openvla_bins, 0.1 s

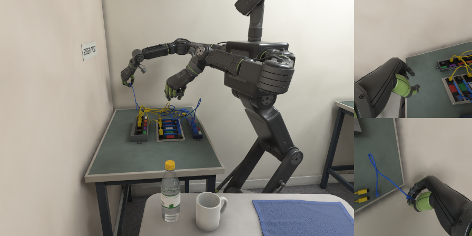R -317 -229 1607, 1 47 88, -84 49 -25, 4, tips 16 37 124, 24 56 126, 7 56 125, -10 43 56, -22 42 51. L -12 -87 1014, -9 77 63, 95 -12 29, 16, tips 15 -25 124, 15 -69 125, 6 -43 74, -10 -41 66, -21 -39 59. Base. Camera 553, -1 -94 -35

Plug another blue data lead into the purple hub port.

129 111 121 122 130 126 0 128 128 128 128 128 128 128 128 128 128 128 128 128 128 128 128 129 126 128 128 128 42 128 128 128 128 128 128 128 128 128 128 128 128 128 128 128 128 128 128
